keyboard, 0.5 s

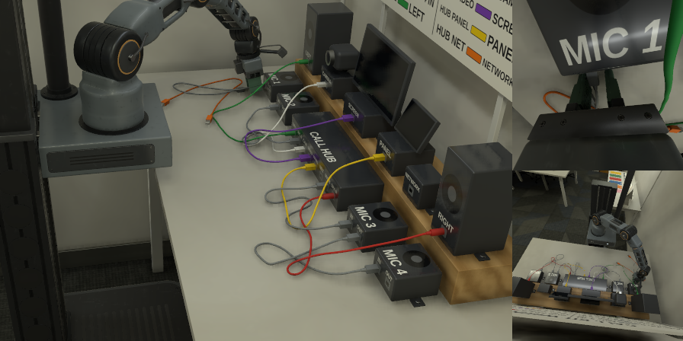R 31 861 1938, 20 98 5, 24 0 -97, 25. Base. Camera 889, 2 51 86, 100 -4 0

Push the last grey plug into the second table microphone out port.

> a3 r20 B 0 0 0.2
